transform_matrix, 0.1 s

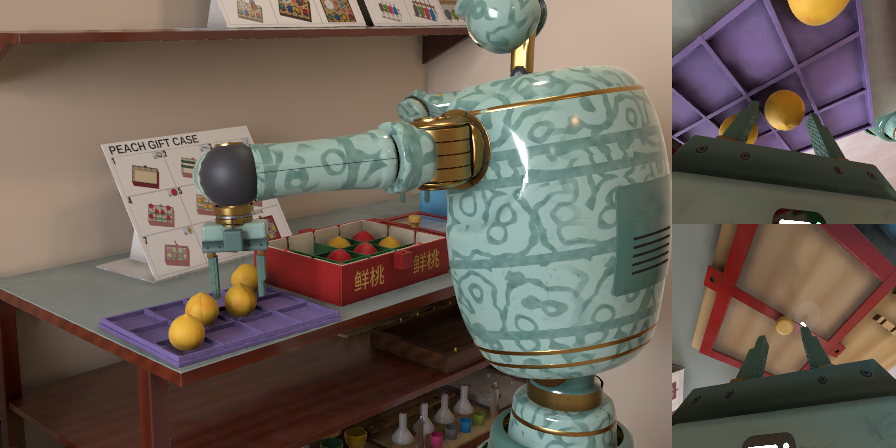R 626 -332 98, 0 0 -100, -71 -70 0, 46. L 444 353 52, -8 0 -100, -69 -72 5, 68. Base. Camera -762 1310 523, 69 -69 -22, -70 -71 0
right matrix: 0.699 -0.715 0.002 0.626 -0.715 -0.699 0.000 -0.332 0.001 -0.001 -1.000 0.098; gripper: 0.046
left matrix: 0.718 -0.691 -0.080 0.444 -0.693 -0.721 0.003 0.353 -0.060 0.053 -0.997 0.052; gripper: 0.068
base: 0.000 0.000 0.000

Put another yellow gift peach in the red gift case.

left matrix: 0.718 -0.691 -0.079 0.444 -0.693 -0.721 0.003 0.352 -0.059 0.053 -0.997 0.051; gripper: 0.046
